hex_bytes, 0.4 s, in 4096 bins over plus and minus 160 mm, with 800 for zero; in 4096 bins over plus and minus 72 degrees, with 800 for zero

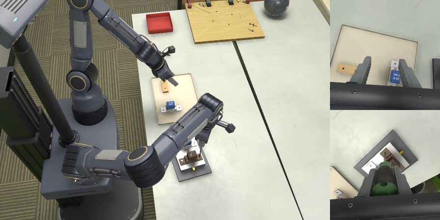R 145 1027 588, 0 100 0, -36 0 -93, 31. L 36 1051 921, 54 84 8, 26 -8 -96, 51. Base. Camera 1220, 0 82 58, 100 0 0

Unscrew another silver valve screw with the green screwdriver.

7FE7FD7A37F38017DCFDC8018058018008008008A6800800800
